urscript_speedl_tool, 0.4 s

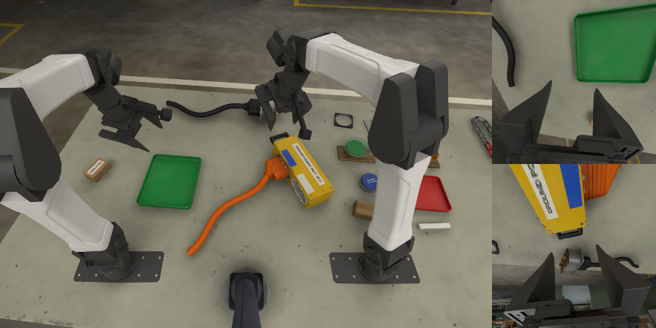R 105 525 507, -15 95 27, -92 -3 -39, 75. L -255 527 459, 11 98 18, -35 20 -91, 75. Camera 635, 0 82 58, 100 0 0

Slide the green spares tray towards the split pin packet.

halt
